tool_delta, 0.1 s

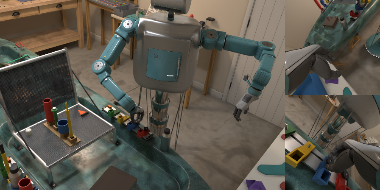R 29 1032 1260, 0 100 0, 69 0 72, 21, tips 13 27 124, 24 63 125, 6 64 125. L 568 819 1091, 25 95 19, 75 -31 58, 40, tips 15 -19 124, 24 -74 125, 6 -74 126. Base. Camera 1066, 4 55 83, 100 -6 0

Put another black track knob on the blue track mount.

R501499501500500555485t503511498i499497499m500494498 L501500500500500500499t500499500i500500500m500501500 B500500500
